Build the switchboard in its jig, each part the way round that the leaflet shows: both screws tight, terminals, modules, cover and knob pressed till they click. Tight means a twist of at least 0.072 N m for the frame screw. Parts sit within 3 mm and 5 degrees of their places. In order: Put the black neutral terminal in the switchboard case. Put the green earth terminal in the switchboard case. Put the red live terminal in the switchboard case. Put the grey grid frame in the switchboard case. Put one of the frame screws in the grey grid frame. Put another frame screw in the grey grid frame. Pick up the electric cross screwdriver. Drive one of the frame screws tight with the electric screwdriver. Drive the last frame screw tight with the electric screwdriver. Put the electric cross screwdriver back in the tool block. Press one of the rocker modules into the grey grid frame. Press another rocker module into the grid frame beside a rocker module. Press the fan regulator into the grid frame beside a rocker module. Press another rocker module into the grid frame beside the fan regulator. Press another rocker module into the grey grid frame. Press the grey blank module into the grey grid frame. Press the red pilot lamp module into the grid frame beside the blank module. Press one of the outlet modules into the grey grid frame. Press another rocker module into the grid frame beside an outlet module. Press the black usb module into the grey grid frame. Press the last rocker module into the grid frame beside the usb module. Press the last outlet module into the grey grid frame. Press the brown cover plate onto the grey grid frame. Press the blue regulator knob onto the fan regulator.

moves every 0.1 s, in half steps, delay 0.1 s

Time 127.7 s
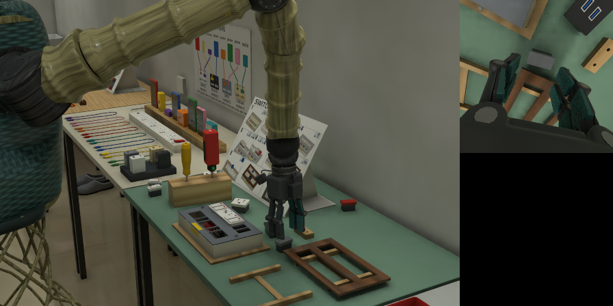C519 R534682619505600493580500560058e517522561

R501536504
R501536504
R501524501500500500476
hold
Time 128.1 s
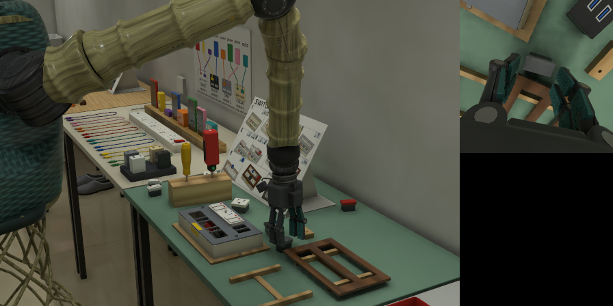C519 R535689619504600493579501561057e519527565

R497502500
Re502504493
hold
hold
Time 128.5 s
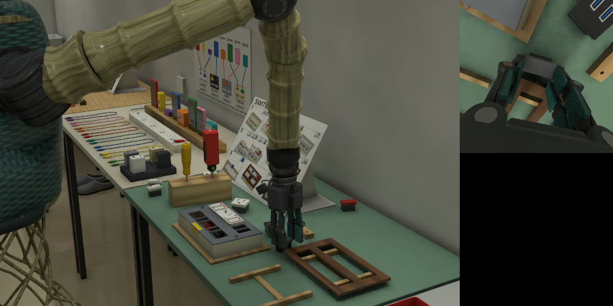C519 R534689619505600493580501561044e519527564

R500478500
R496452501
R477424508e475446474
R454412516e469436480
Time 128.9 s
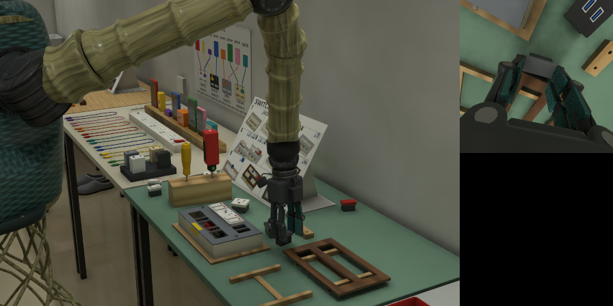C519 R533680620505600494580500561044e516521561

R422426531e470438509
R395454540e475448543
R390484542499510501500e482464568
R403504538499518501500e492484569
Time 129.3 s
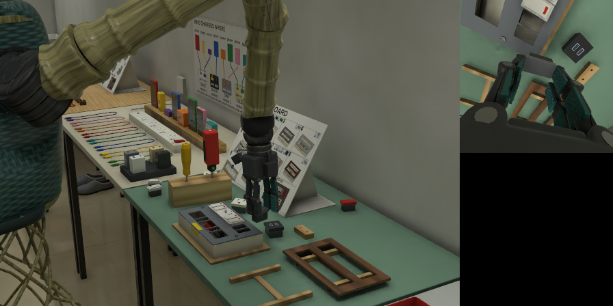C519 R513669627505600493581500558044e510509568

R439520523501524501500
R474526508501524501500
R493518501501514501500
hold
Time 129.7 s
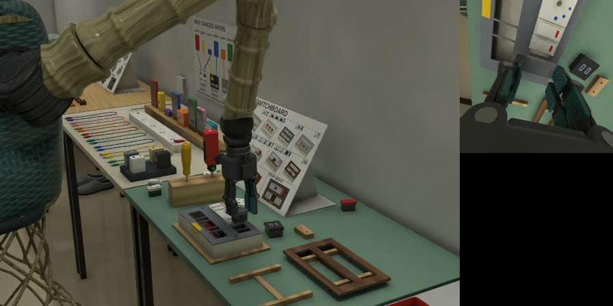C519 R505673630504600493589500546044e511510577

hold
hold
hold
hold
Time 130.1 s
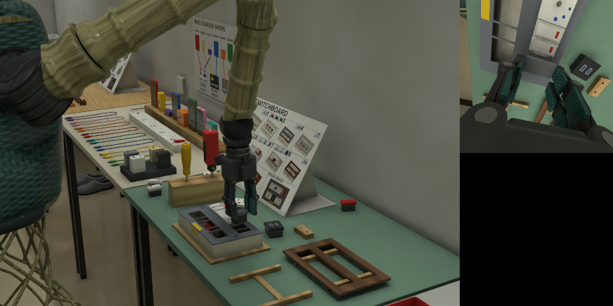C519 R505673630504600493589500546044e511510577

R500504500500502500500
R499508499
R499510499500502500500
R499510501
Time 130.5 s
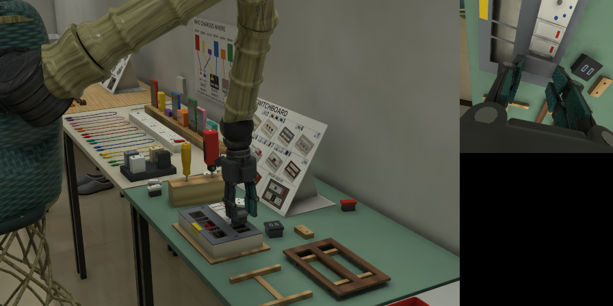C519 R505675630504600493590500545044e511511577

R499510501
R500510500
R500510500
R499510501
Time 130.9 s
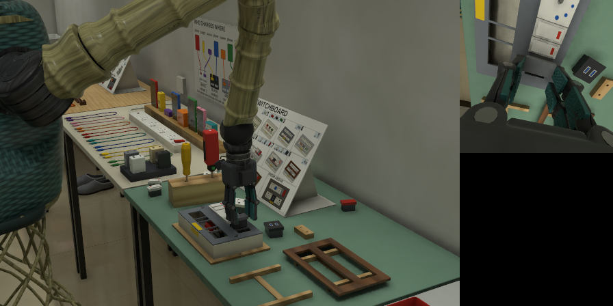C519 R505677630503600493590500544044e512513579

R499512501
R500512500
R500510500
R500512500
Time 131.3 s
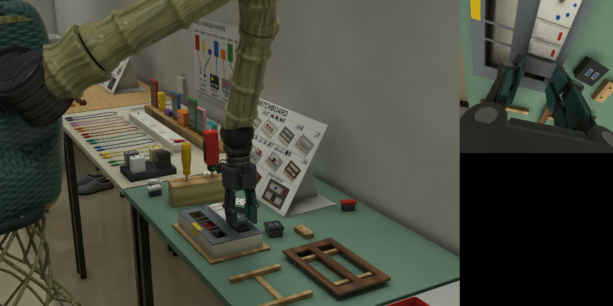C519 R505679630503600493590500544044e513514581

R500514500
R500514500e506514503
R500514500e507514502
R499516499
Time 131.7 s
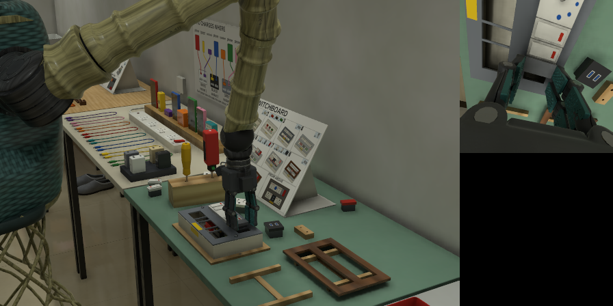C519 R505681630504600493590500544044e513516581

R500520500
R500522500
R500518500
R500500500
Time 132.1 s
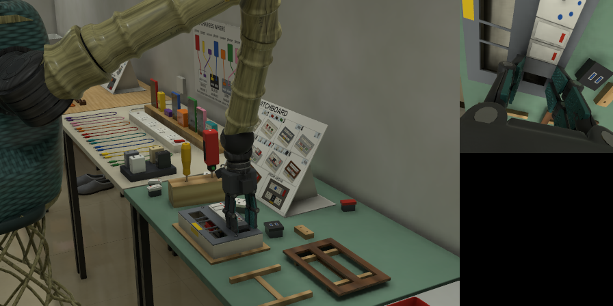C519 R505682630503600493590500544044e514517582

hold
hold
hold
hold
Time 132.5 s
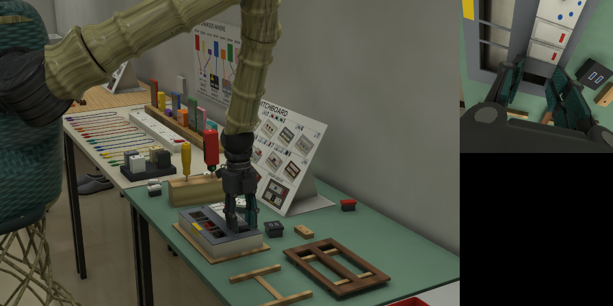C519 R505682630503600493590500544044e514517582

hold
R499500501500500500510
R499500501500500500508
hold
hold
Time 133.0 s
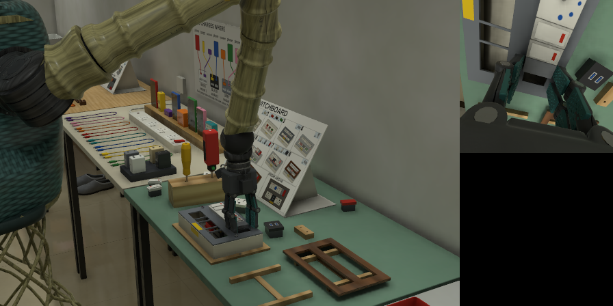C519 R505682630503600493590500544052e514517582

R500494500
R500478500
R511466506500502500504
R535464519e495486477
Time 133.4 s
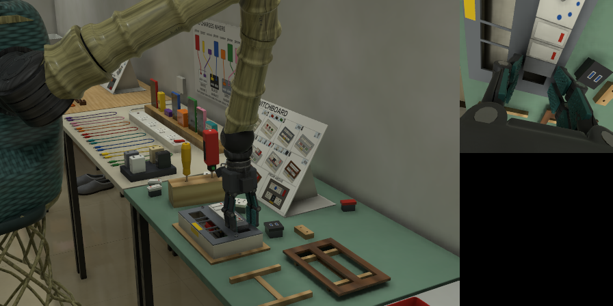C519 R505679630503600493590500544052e512514580

R564472532499506499500e503502477
R594484546499510499500e512520489
R612496550497514500500e518536499
R619498552497516500500e520544506
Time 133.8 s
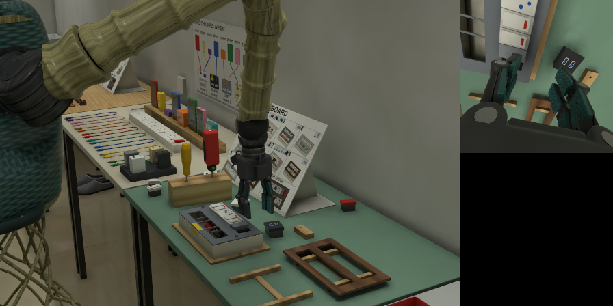C519 R521674638503600492592500539056e515518577

R621500551499516499503e520546512
R621498548500516497500e519548517
R622498543497516497500e518548522
R625498541497516497500e518554527
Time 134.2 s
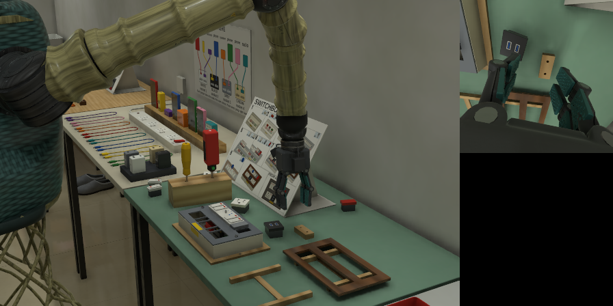C519 R548674648502599490596501527059e519529580

R622498543499516496500e515554536
R618496553500514497500e512556550
R605498571500510497500e509564567
R583502592499506496500e501566585
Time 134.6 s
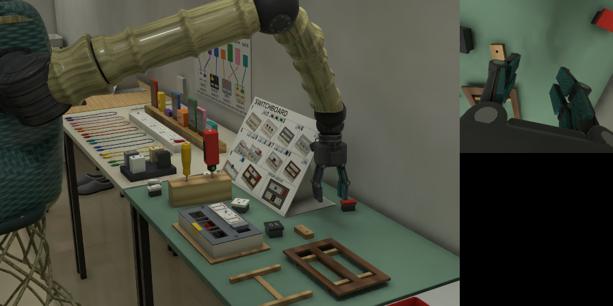C519 R574673659501599488599501516059e522542591

R560510600e495568593
R539520590500500497500
R523532567
R509538536
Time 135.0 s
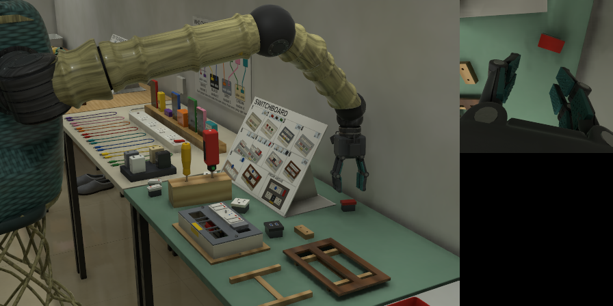C519 R586676678500599487599502514059e521557608

R504534513
R500518503
hold
hold
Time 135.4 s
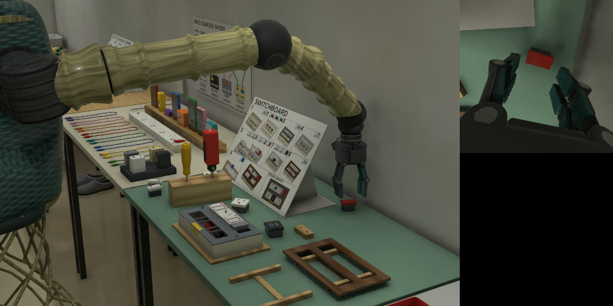C519 R587682681501599487599501515059e520561611

hold
R500518500
R500534500
R500536500
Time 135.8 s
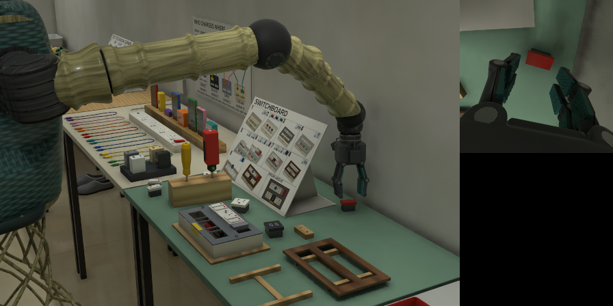C519 R587684681502599487599500515059e520563612

R499524501501500499475
R499510501
hold
hold
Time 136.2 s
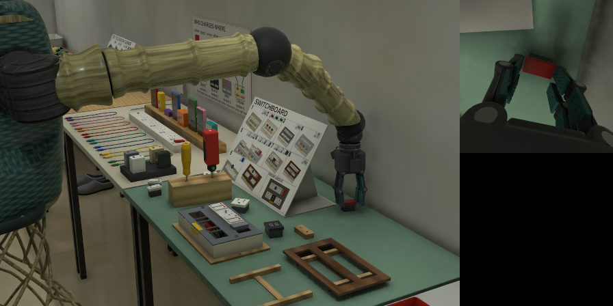C519 R588689681502599488599500515044e520565613

hold
hold
R499478499
R496456493
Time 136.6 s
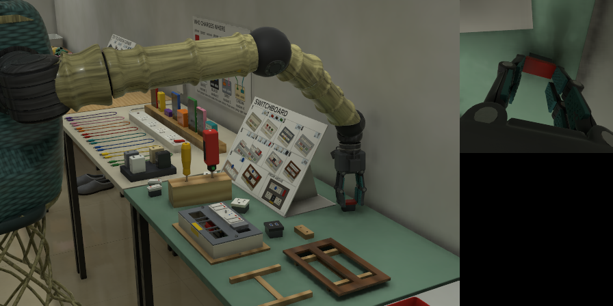C519 R587689681502599488599500515044e520564612

R484432469e507432455
R472420439e510412427
R459418414e505396407
R448430400499496501500e499402398
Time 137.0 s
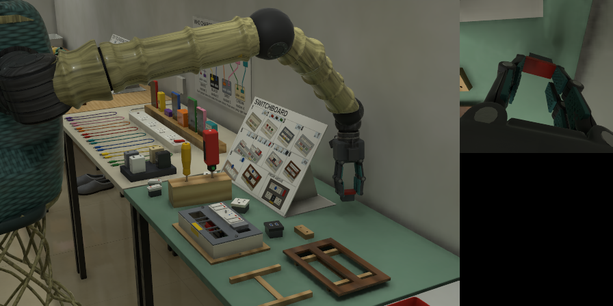C519 R584674672503599489599498515044e521545598

R435444404497470503500e494414392
R424456415497444503500e489426397
R408464419497454503500e484430405
R395468423497478503500e478434416
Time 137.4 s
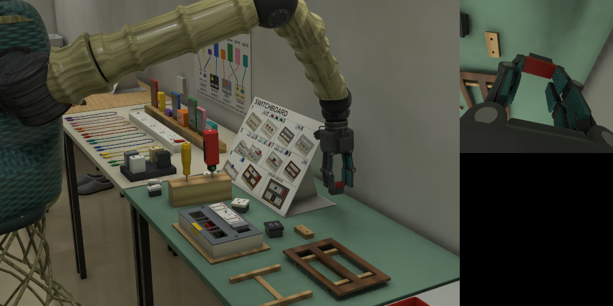C519 R569663652506599489592499540044e519527575

R386478427499492501500e475440430
R380490435e474446444
R375500442e477454464
R374510449e479460481
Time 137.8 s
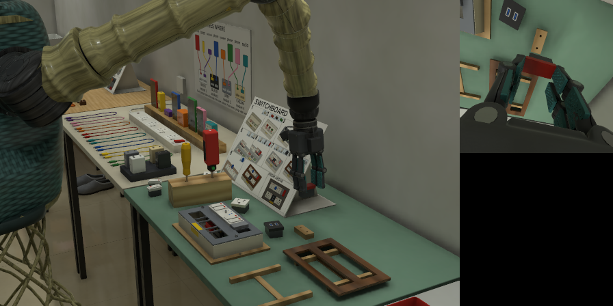C519 R544659637507599490589498545044e513515563

R371520455e482468498
R373528461e487478512
R388536467e495490524
R411542474e502504531
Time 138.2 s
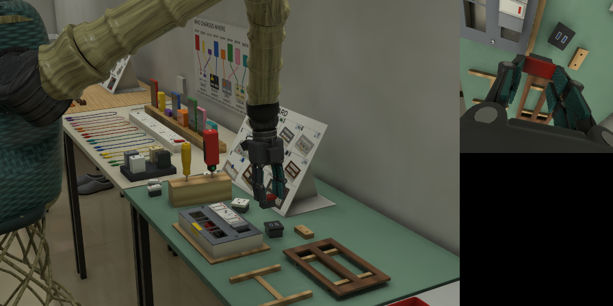C519 R517664628507599489589499545044e510509565

R447544485e509518533
R477540494e512524524
R493524498
R497508500
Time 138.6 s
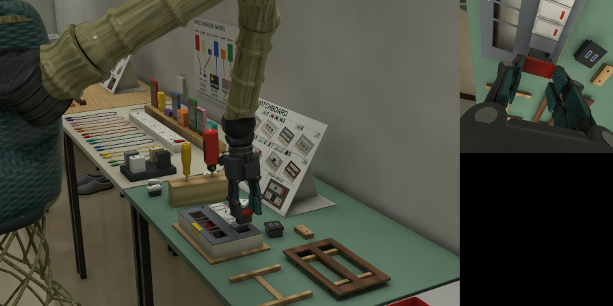C519 R507673625506599489589500545044e512513570

hold
hold
hold
R500504500
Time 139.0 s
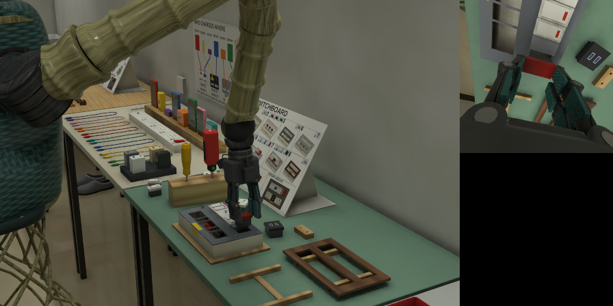C519 R507673625506599489589499545044e512513570

R499506501
R499508501
R499510501
R500512500
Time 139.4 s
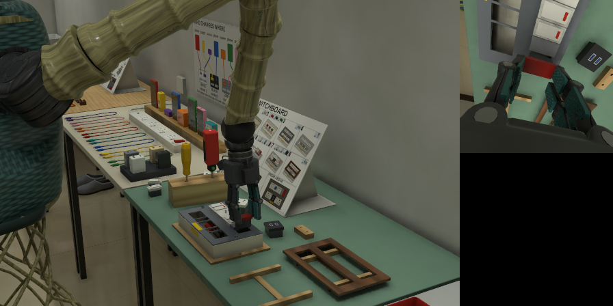C519 R507675625506599489589500545044e513514572

R500510500
R499510501
R499510501
R499510501
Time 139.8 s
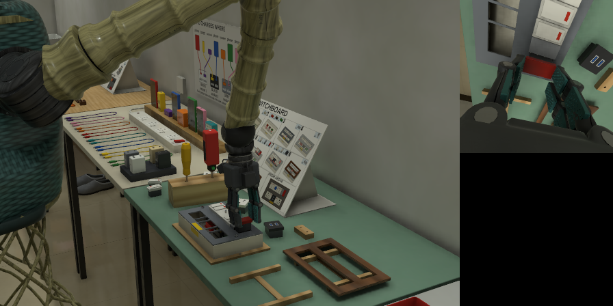C519 R507677625506599489589499545044e514515573

R500512500
R500510500
R500510500
R500514500e507514504
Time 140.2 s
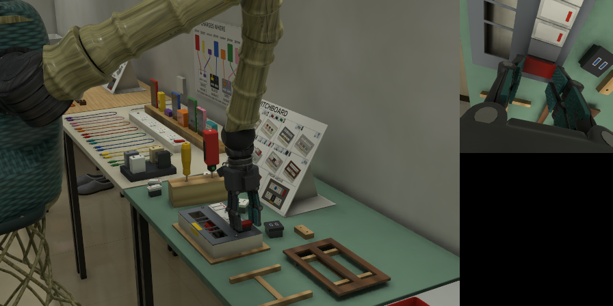C519 R507679625506599489589499545044e514517574

R500516500e508516503
R500514500
R499514499
R499518499
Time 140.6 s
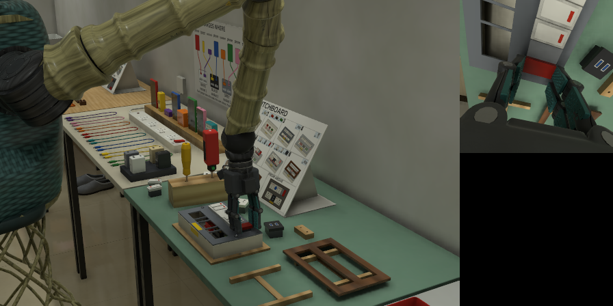C519 R507681625506599489589499545044e515519575

R500520500
R500518500
R500500500
hold
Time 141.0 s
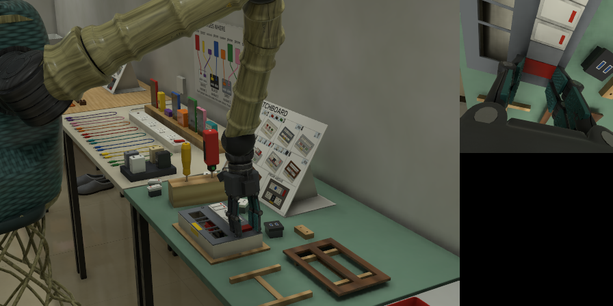C519 R507682625506599489589499545044e516519576

hold
hold
hold
hold
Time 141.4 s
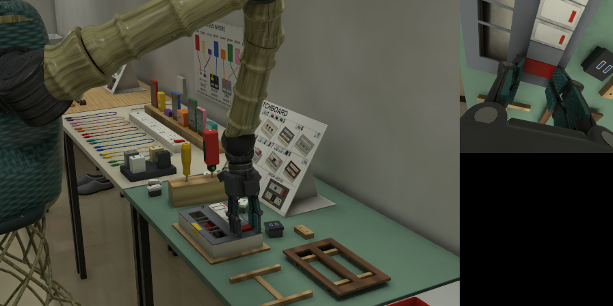C519 R507682625506599489589499545044e515519576

R499500501500500500510
R499500501500500500508
hold
R500500500
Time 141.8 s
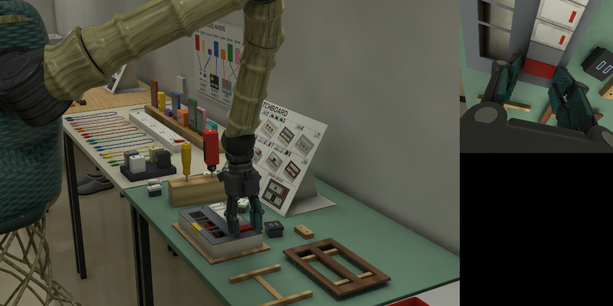C519 R507682625506599489589499545052e516519576

R500496500
R500480500
R499456501500496500504
R497424508501482501500e472446465
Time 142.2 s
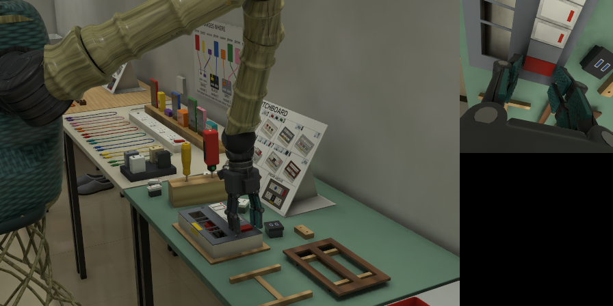C519 R507678625506599489589499546054e514515574

R495398521503464503506e466436447
R491390545504446504500e464440451
R486396569503434506500e471458467
R481418596503426506500e487482495
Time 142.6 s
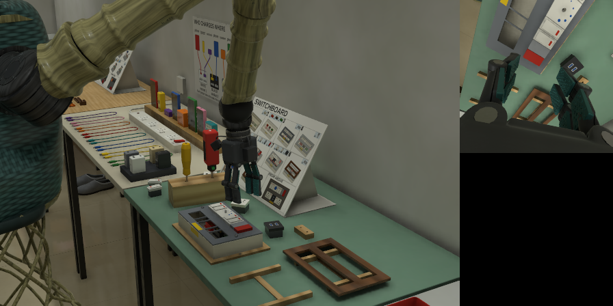C519 R505656634506600495566500575060e507503564

R478440616503422509500e504504524
R476462628503426509500e514520553
R475474632503432509500e518530568
R476476634501446507500e514528578
